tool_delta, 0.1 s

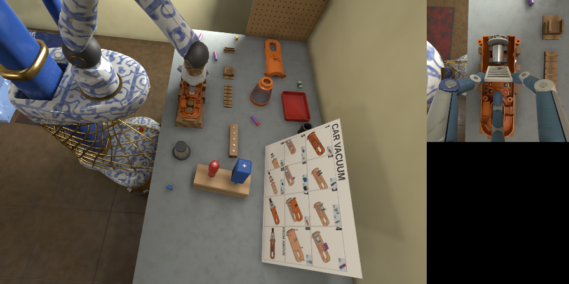R -24 687 600, -6 91 41, 84 26 -48, 41, tips 0 -32 146, 28 18 146, -18 10 143. Base. Camera 1582, 8 90 44, 100 -8 0

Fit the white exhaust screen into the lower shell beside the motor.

R494503509500500500485t500508498i492488496m500500500 B500500500
